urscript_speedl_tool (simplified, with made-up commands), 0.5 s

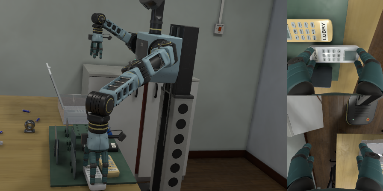R -269 253 2058, 0 100 0, 30 0 -95, 112, tips 19 -66 131, 19 66 131, -19 66 131, -19 -66 131. L -104 484 971, 0 100 0, 33 0 -94, 104, tips 19 60 131, 19 -60 131, -19 -61 131, -19 61 131. Base. Camera 525, 2 23 97, 99 -10 0

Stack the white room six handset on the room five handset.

right: speedl(in_tool([0.000, 0.001, 0.000, 0.00, 0.00, 0.00]), a=5)
right: rq_move(0)
right: set_thumb([0.000, 0.000, 0.000])
right: set_index([0.000, 0.000, 0.000])
right: set_middle([0.000, 0.000, 0.000])
right: set_ring([0.000, 0.000, 0.000])
left: speedl(in_tool([-0.007, 0.008, -0.039, 0.00, 0.00, 0.00]), a=5)
left: rq_move(118)
left: set_thumb([0.000, -0.032, 0.000])
left: set_index([0.000, 0.032, 0.000])
left: set_middle([0.000, 0.029, 0.000])
left: set_ring([0.000, -0.036, 0.001])
set_base([0.000, 0.000, 0.000])
